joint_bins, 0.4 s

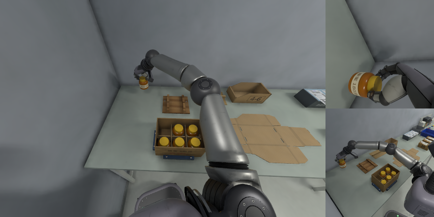R joints 107 21 67 49 -62 -45 -45, 715 -87 960, 36 -22 -91, 51 86 0, 34, tips 13 17 104, 20 63 105, 5 63 105, -8 34 50. Torso joints 685. Base. Camera 125 -25 1354, 62 -20 -76, -31 -95 0

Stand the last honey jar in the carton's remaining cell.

147 171 144 188 144 105 89 59 128 128 128 128 128 128 128 128 128 128 129 128 128 128 128 128
